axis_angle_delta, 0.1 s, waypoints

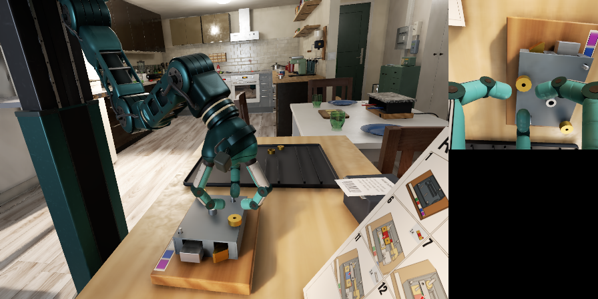R 567 -260 905, 0 -1 -100, -95 31 0, 35, tips 0 -25 136, 22 13 136, -22 13 136. Base. Camera 698 -647 1154, -32 89 -33, 95 32 -7

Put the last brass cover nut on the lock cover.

position: 1.3 5.5 -0.1; rotation: -0.03 0.21 0.98 10.0; gripper: 3.7; thumb: 0.0 0.0 0.0; index: 0.1 0.1 0.0; middle: -0.1 0.0 0.0
base: 0.0 0.0 0.0
